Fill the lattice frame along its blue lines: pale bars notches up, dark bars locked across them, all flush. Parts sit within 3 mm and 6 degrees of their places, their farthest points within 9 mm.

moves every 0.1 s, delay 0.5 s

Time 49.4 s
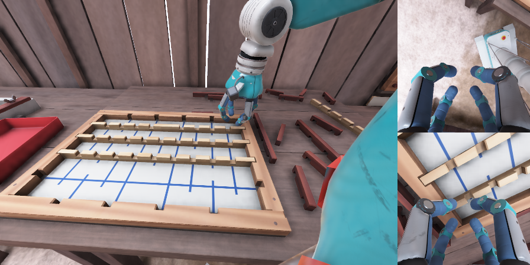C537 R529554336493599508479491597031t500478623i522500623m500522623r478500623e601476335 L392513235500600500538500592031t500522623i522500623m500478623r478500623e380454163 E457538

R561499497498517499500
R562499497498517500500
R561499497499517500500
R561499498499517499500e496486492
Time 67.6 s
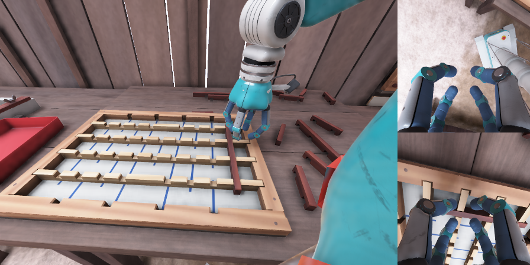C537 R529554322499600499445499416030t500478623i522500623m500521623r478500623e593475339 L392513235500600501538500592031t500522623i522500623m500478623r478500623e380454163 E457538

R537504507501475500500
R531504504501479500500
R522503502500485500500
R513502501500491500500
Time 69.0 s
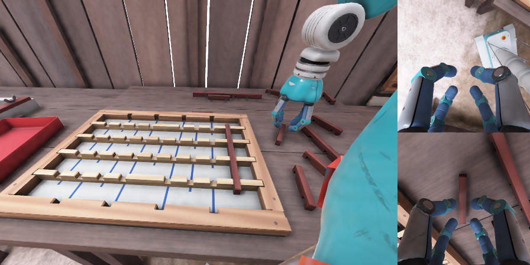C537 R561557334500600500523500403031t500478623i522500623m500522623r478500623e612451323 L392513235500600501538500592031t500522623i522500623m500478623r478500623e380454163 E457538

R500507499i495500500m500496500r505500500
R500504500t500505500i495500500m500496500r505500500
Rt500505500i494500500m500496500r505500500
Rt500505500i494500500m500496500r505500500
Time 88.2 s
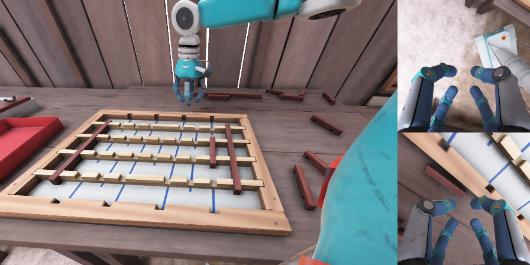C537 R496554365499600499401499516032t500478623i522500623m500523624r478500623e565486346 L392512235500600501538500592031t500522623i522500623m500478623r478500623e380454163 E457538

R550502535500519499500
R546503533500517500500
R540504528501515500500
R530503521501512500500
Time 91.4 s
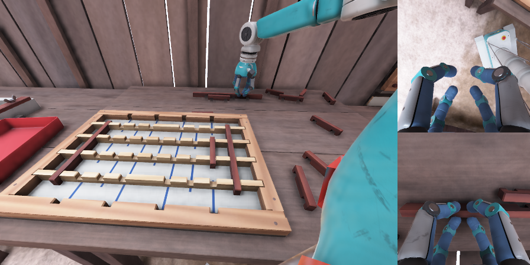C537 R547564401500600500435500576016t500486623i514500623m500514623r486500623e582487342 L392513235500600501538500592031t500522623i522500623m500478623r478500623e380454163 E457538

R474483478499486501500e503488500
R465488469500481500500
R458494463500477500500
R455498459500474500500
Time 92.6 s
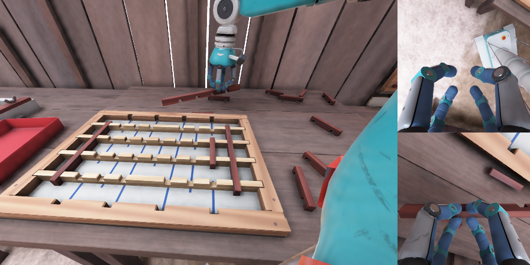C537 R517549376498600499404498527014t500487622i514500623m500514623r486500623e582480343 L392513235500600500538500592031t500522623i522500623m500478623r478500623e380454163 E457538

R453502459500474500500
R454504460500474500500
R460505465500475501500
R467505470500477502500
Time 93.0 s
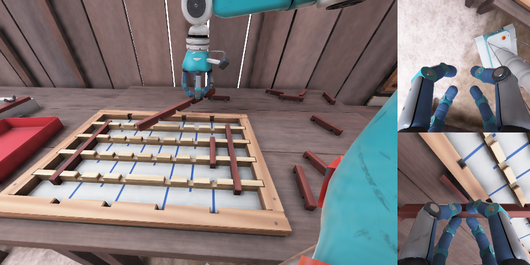C537 R497548358498600498401498488014t500487622i514500623m500514623r486500623e569483346 L392513235500600500538500592031t500522623i522500623m500478623r478500623e380454163 E457538

R477504479500486501500
R486502487500495499500
R494500494
hold
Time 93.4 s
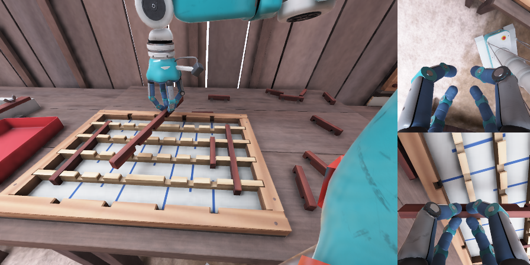C537 R477550341499600498413498451014t500487622i514500623m500514623r486500623e550488345 L392513235500600501538500592031t500522623i522500623m500478623r478500623e380454163 E457538

hold
R501500502499500500500
R500503504499500499500
R499507503500500500500
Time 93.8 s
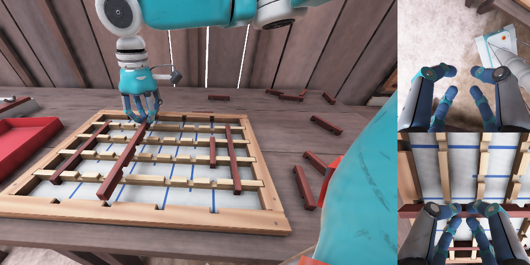C537 R466552331500600498426498433014t500487622i514500623m500514623r486500623e538491342 L392513235500600501538500592031t500522623i522500623m500478623r478500623e380454163 E457538

R500511500500500502500t500522485i467500473r533500473
R501511499
R501508500
R500506500e498499500
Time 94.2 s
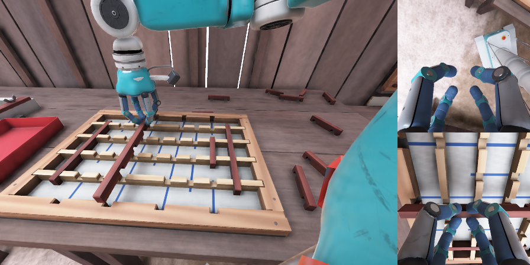C537 R465552331500600497426498433014t500487622i514500623m500514623r486500623e537491342 L392513235500600501538500592031t500522623i522500623m500478623r478500623e380454163 E457538

R501508500e498502499
R501509500e498505498
R501508500
R501509500
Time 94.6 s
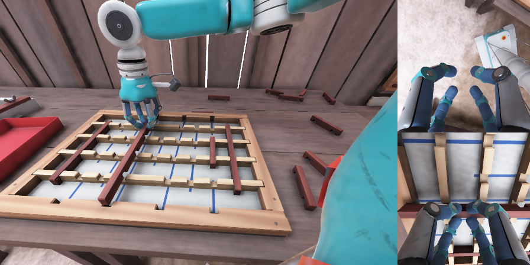C537 R465557332499600497426497433014t500487622i514500623m500514623r486500623e538493341 L392513235500600501538500592031t500522623i522500623m500478623r478500623e380454163 E457538

R501509500
R501506500
hold
hold
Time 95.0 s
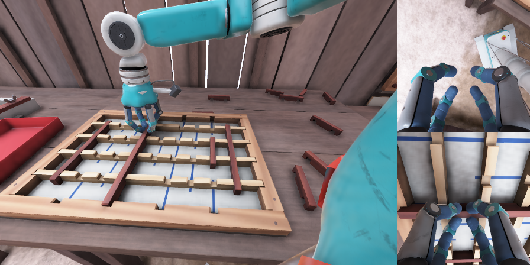C537 R465560332499600497426497433014t500487622i514500623m500514623r486500622e537495341 L392513235500600501538500592031t500522623i522500623m500478623r478500623e380454163 E457538

R501503500t500517490i473500481m500473482r526500481
R501501500t500506497i490500495m500490495r510500495
R501500500t500499500i501500500m500501500r499500500
Rt500498500i502500500m500502500r498500500
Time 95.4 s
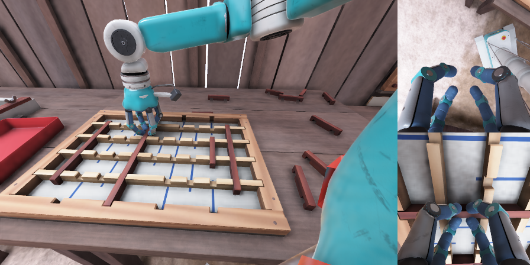C537 R465562332498600497426497433014t500487622i514500622m500514622r487500622e537495341 L392513235500600501538500592031t500522623i522500623m500478623r478500623e380454163 E457538

Rt500497500i503500500m500503500r497500500
Rt500497500i503500500m500503500r497500500
Rt500497500i503500500m500503500
Rr498500500
R501496499t500500499r498500500
R501492499t500501500
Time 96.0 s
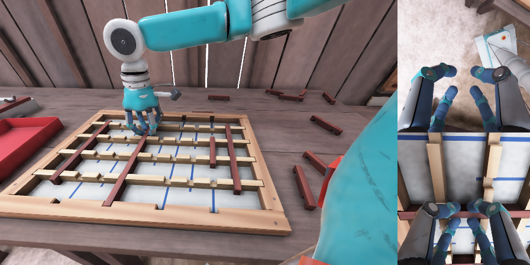C537 R465562332499600497426497433019t500484622i516500623m500517623r484500623e537495340 L392513235500600501538500592031t500522623i522500623m500478623r478500623e380454163 E457538

R500485500
R501481501t500498501i503500500m500502500r497500500
R505483505t500497501m500503500
R511488511t500496500
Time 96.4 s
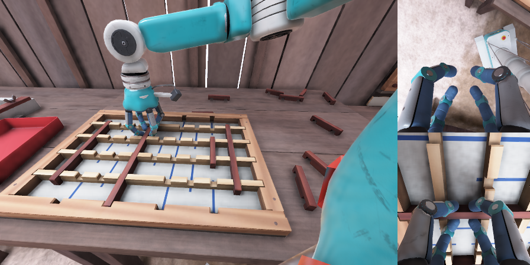C537 R465562332499600497426497433025t500481622i519500623m500519623r482500623e537495340 L392513235500600501538500592031t500522623i522500623m500478623r478500623e380454163 E457538

R521493522501501500500t500497500
R529496531
R535497538500501500500
R538498542500501499500r499500500
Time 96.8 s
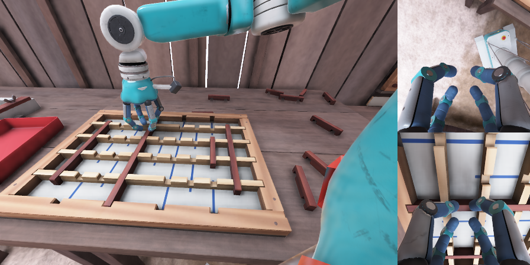C537 R465557332499600497426497433026t500481622i520500623m500520623r480500623e538493341 L392513235500600501538500592031t500522623i522500623m500478623r478500623e380454163 E457538

R539498543501502499500
R539499542
R539498542501501500500e527489502
R539499542501501500500
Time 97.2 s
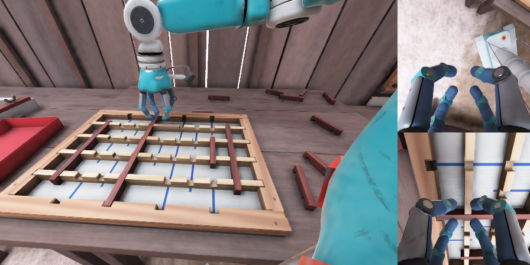C537 R475554343499600498425497434031t500478623i522500623m500522623r478500623e546490344 L392513235500600501538500592031t500522623i522500623m500478623r478500623e380454163 E457538

R538498543501501500500
R538499543501502500500
R539501543
R538502541501501500500
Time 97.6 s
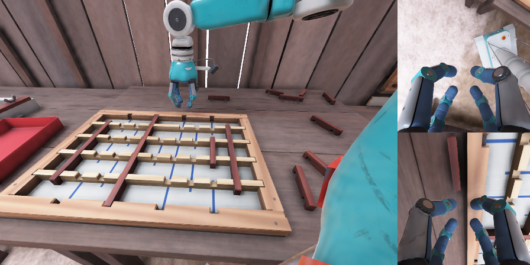C537 R491554362500600498424498435032t500478623i522500623m500522623r477500623e560487346 L392513235500600501538500592031t500522623i522500623m500478623r478500623e380454163 E457538

R534504537501501499500
R528504531
R518503521501501500500
R512501512
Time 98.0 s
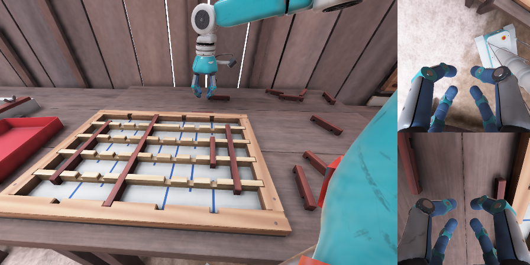C537 R509555382499600499422499437032t500478623i522500623m500522623r477500623e570484346 L392513235500600501538500592031t500522623i522500623m500478623r478500623e380454163 E457538

R506500505
hold
hold
hold
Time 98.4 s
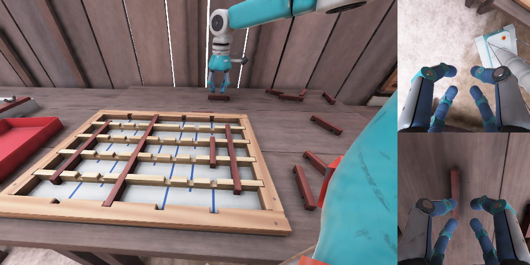C537 R521557395500600499421500438032t500478623i522500623m500522623r477500623e571484345 L392513235500600501538500592031t500522623i522500623m500478623r478500623e380454163 E457538

hold
R501499498
R501499498500501500500
R502504498
R501510499
R501513499
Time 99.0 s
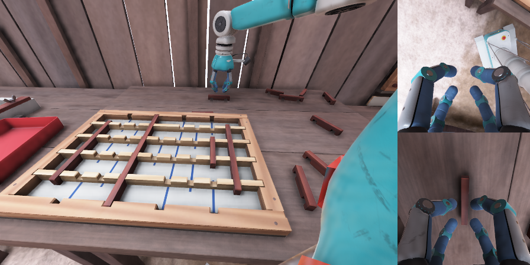C537 R523557397500600500421500439032t500478623i522500623m500522623r477500623e571485345 L392513235500600501538500592031t500522623i522500623m500478623r478500623e380454163 E457538

R500511500t500503500i497500500m500496500r503500500
R500507500t500504500i496500500r504500500
R501503499m500496500r504500500
R501501499t500504500i496500500m500495500r504500500
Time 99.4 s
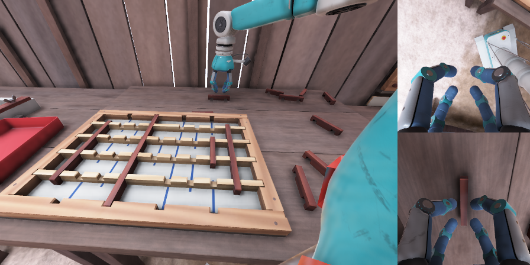C537 R523559397500600500421500439032t500478623i522500623m500522623r477500623e571486345 L392513235500600501538500592031t500522623i522500623m500478623r478500623e380454163 E457538

Rt500504500i496500500m500495500r504500500
Ri496500500m500495500r504500500
Ri495500500m500495500r505500500
R500497499t500505498i492500497m500492496r508500497
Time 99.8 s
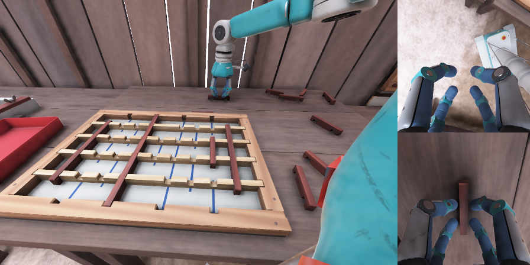C537 R523563397500600500421500439026t500480623i520500623m500520623r480500623e569488345 L392513235500600501538500592031t500522623i522500623m500478623r478500623e380454163 E457538

R500494499t500515492i479500487m500478486r521500487
R501489500t500523485i469500476m500468475r532500476
R501481500t500522485i470500475m500468474r532500474e503487503
R500475498500501499500t500522484
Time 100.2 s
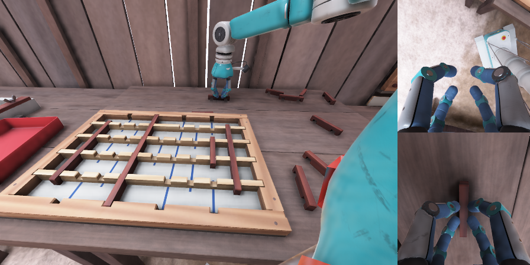C537 R523564397500600500421500439019t500483623i516500623m500516624r483500623e569488345 L392513235500600501538500592031t500522623i522500623m500478623r478500623e380454163 E457538

R496476492500504499500
R491482484500508500500
R484487472500514500500
R478491460499521500500
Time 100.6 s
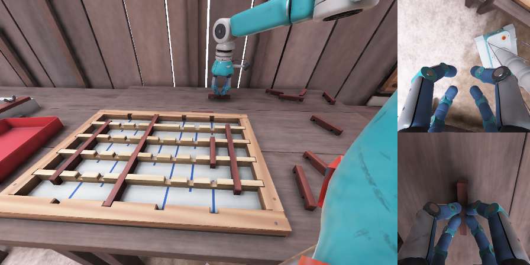C537 R523560397500600500421500439013t500486622i512500621m500512622r485500623e571486345 L392513235500600500538500592031t500522623i522500623m500478623r478500623e380454163 E457538

R472495450499526500500
R470498447500528501500
R469499446500528501500
R469499446499529500500
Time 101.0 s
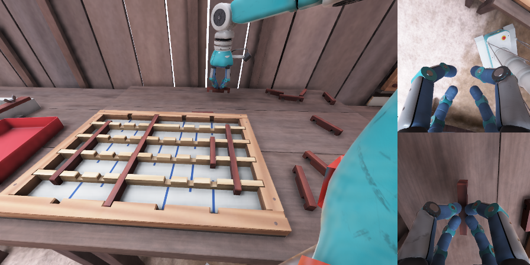C537 R520552392501600500416501446013t500486622i512500621m500512622r485500623e573482345 L392513235500600500538500592031t500522623i522500623m500478623r478500623e380454163 E457538

R468499446499529500500
R468499446499529500500e480510501
R469499446499529501500e475510501
R470500446500529500500
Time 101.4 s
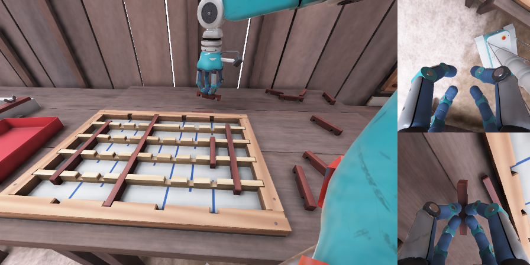C537 R508551371501600500402501481013t500486622i512500621m500512622r485500623e575481345 L392513235500600500538500592031t500522623i522500623m500478623r478500623e380454163 E457538

R469502446500529500500
R469503447500529500500
R473505453499526500500
R478505461499521501500
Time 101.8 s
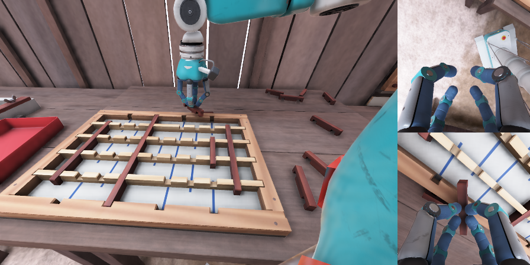C537 R495551348501600499403501522013t500486622i512500621m500512622r485500623e568485346 L392513235500600501538500592031t500522623i522500623m500478623r478500623e380454163 E457538

R485504473500515501500
R492502483500509500500
R497500492500505500500
R499499497
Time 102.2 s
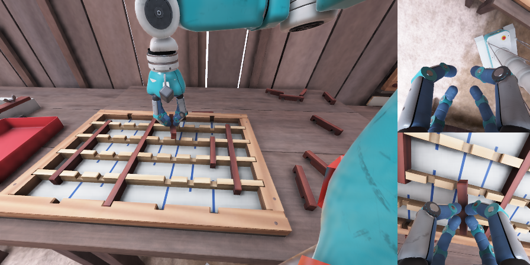C537 R482552326500600500420501560013t500486622i512500621m500512622r485500623e554492344 L392512235500600501538500592031t500522623i522500623m500478623r478500623e380454163 E457538

hold
hold
R498499500501501494500
R497499499501502489500
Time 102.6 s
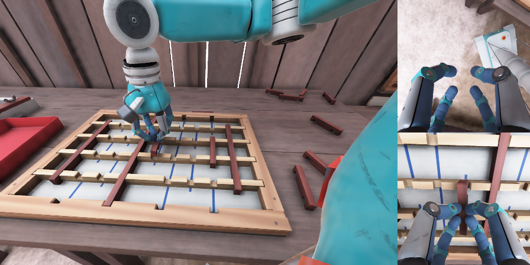C537 R476554316500600499433501574013t500486622i512500621m500512622r485500623e545498341 L392512235500600501538500592031t500522623i522500623m500478623r478500623e380454163 E457538

R497500499501502491500
R499502499
R501505500
R501509499
R501510499
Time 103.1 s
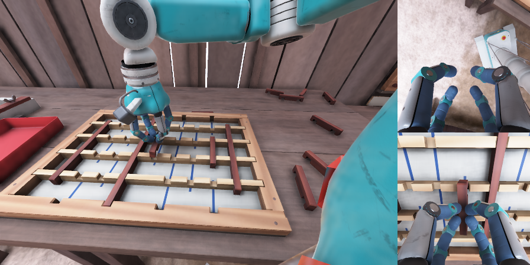C537 R475554315503600500434502575013t500486622i512500621m500512622r485500623e542498341 L392512235500600501538500592031t500522623i522500623m500478623r478500623e380454163 E457538

R501510500
R501511500
R501511500
R501507500
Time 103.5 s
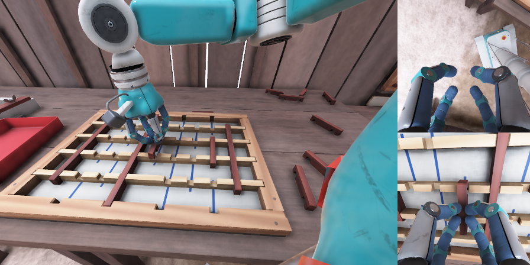C537 R475556315511599500436507576013t500486622i512500621m500512622r485500623e538499339 L392512235500600501538500592031t500522623i522500623m500478623r478500623e380454163 E457538

hold
hold
R501503500t500522485i471500477m500470475
R501500500t500516490i478500484m500477483r526500482
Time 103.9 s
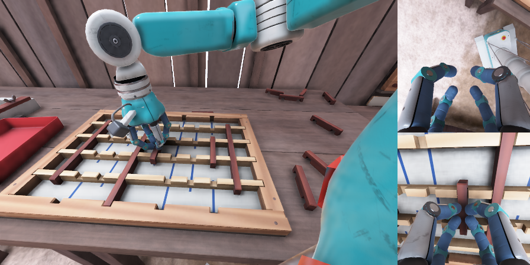C537 R475560315511599500436507576013t500486622i512500621m500512622r485500623e538500339 L392512235500600501538500592031t500522623i522500623m500478623r478500623e380454163 E457538

Rt500503497i495500496m500494495r509500494
Rt500494501i508500502m500507501r496500500
Rt500493502i510500503m500509502r494500501
R501499500t500492503i511500503m500510503r493500502
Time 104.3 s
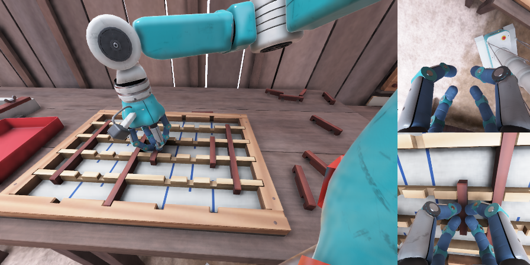C537 R474561315511599501436507576013t500486622i512500621m500512622r485500623e537501339 L392513235500600501538500592031t500522623i522500623m500478623r478500623e380454163 E457538

Rt500494501i506500501m500506501r495500501
R501495499t500499500i502500500m500502500r498500500
R501491499
R500485500r501500500
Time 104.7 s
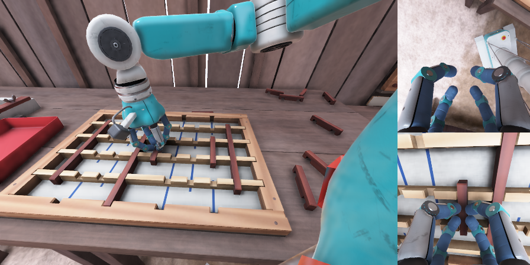C537 R475561315511599500436507576016t500484621i514500621m500514621r484500622e538501338 L392512235500600501538500592031t500522623i522500623m500478623r478500623e380454163 E457538

R501482500t500499500i501500500m500501500r499500500
R508486501500499500500
R517492503500498500500
R532496507500497501500
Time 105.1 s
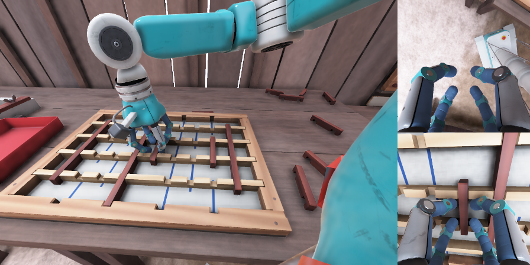C537 R475560315511599500436507576030t500478623i521500623m500521623r479500623e538500338 L392512235500600501538500592031t500522623i522500623m500478623r478500623e380454163 E457538

R545498510499496501500e547490511
R555499512499495501500
R559499512500495501500
R560498513500495501500
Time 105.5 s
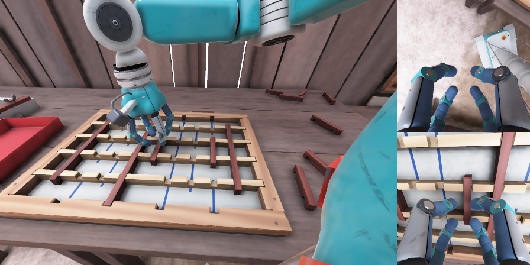C537 R478554316511599501435507575031t500478623i522500623m500522623r478500623e541497341 L392512235500600501538500592031t500522623i522500623m500478623r478500623e380454163 E457538

R560498513499495501500
R560499513499494501500
R560499513500494501500
R559498514500495501500
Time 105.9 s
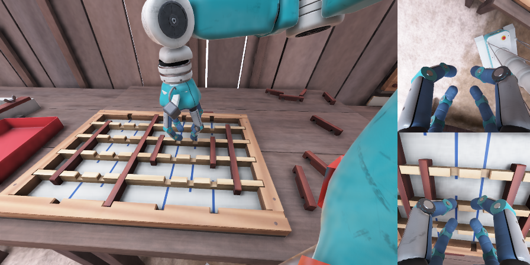C537 R497554320509600500430506571032t500477623i522500623m500522623r478500623e557494344 L392513235500600501538500592031t500522623i522500623m500478623r478500623e380454163 E457538

R559498514500495501500
R560499514500495501500
R560499514499495501500
R560498514499495501500
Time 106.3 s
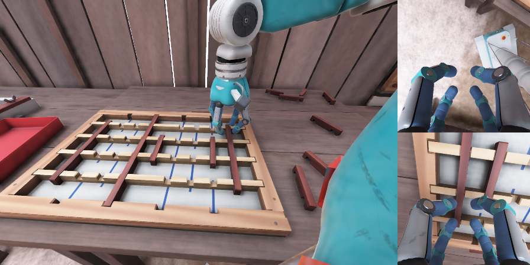C537 R522554326507600500425505565032t500477623i522500623m500522623r478500623e584484342 L392513235500600500538500592031t500522623i522500623m500478623r478500623e380454163 E457538

R559498514500494502500
R559499514500494502500
R559499514500495501500
R559501514500495501500
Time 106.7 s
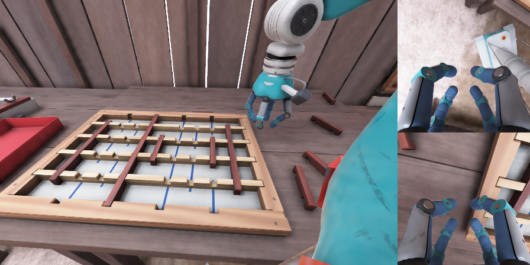C537 R547554332505600500420504559032t500477623i522500623m500522623r478500623e605466332 L392513235500600500538500592031t500522623i522500623m500478623r478500623e380454163 E457538

R558503514500494502500
R552504513501495501500
R544503511501496501500
R531503507500496501500
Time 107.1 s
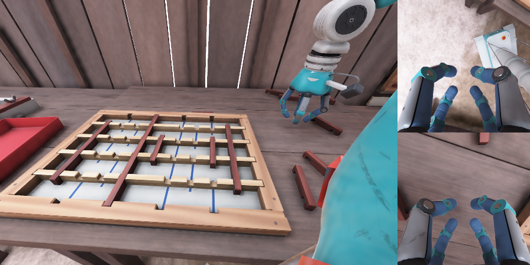C537 R573554339503600500415502553032t500477623i522500623m500522623r478500623e613445320 L392513235500600501538500592031t500522623i522500623m500478623r478500623e380454163 E457538

R518502505
R508501502
hold
hold
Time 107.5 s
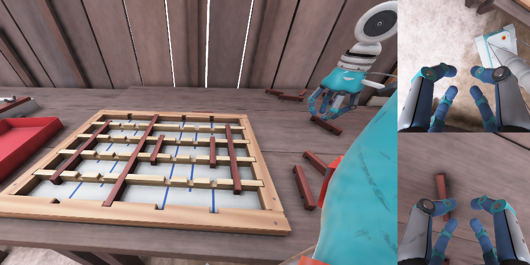C537 R596556344501600500412500547032t500477623i522500623m500522623r478500623e613437315 L392513235500600501538500592031t500522623i522500623m500478623r478500623e380454163 E457538

hold
hold
R500499499
R499499499
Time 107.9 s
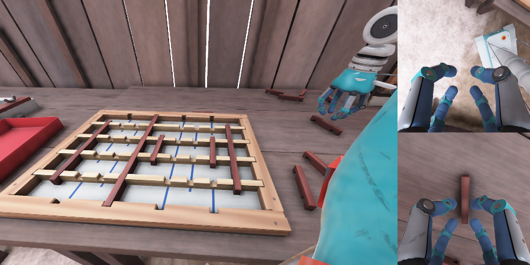C537 R603557346500600500411500545032t500477623i522500623m500522623r478500623e613438315 L392513235500600501538500592031t500522623i522500623m500478623r478500623e380454163 E457538

R499499499
hold
hold
hold
R501499498
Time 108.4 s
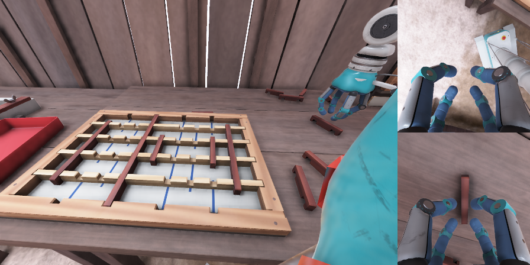C537 R603557346500600500410500545032t500477623i522500623m500522623r478500623e613438315 L392513235500600501538500592031t500522623i522500623m500478623r478500623e380454163 E457538

R501500497500501500500
R501506498
R501511499
R501513499
R500511499t500504500i496500500m500496500r504500500
R500507500t500505500i495500500m500495500r505500500
